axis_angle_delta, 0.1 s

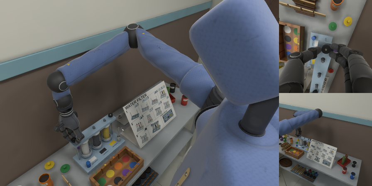R 720 -146 1062, 0 0 -100, 99 -11 0, 26, tips 0 -25 176, 15 25 178, -15 23 177. Base. Camera 148 291 1822, 34 -74 -58, -91 -42 2

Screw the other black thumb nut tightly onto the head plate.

position: 0.0 0.1 0.0; gripper: 2.9; thumb: 0.0 -0.1 0.0; index: 0.0 0.0 0.0; middle: 0.0 0.3 0.1
